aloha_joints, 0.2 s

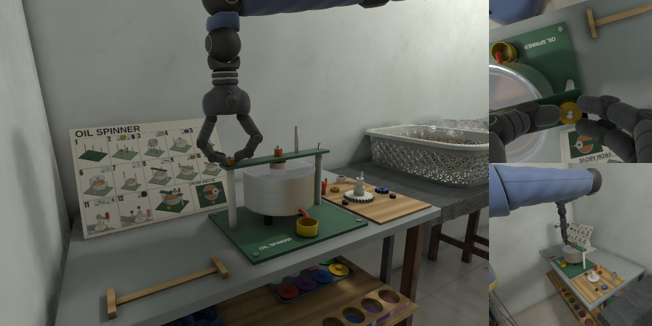R joints 95 15 -101 85 -81 6 111, 818 36 187, 0 1 -100, 65 76 0, 17, tips 0 -23 158, 15 17 161, -15 17 161. Torso joints 747. Base. Camera 348 505 353, 65 -72 -25, -75 -66 -4
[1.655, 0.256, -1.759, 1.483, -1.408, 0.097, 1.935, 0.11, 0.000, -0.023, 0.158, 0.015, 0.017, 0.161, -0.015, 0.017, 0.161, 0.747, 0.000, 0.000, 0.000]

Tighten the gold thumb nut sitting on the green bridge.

[1.635, 0.261, -1.737, 1.480, -1.421, 0.076, 2.312, 0.02, 0.000, -0.019, 0.157, 0.015, 0.012, 0.159, -0.015, 0.013, 0.159, 0.750, 0.000, 0.000, 0.000]
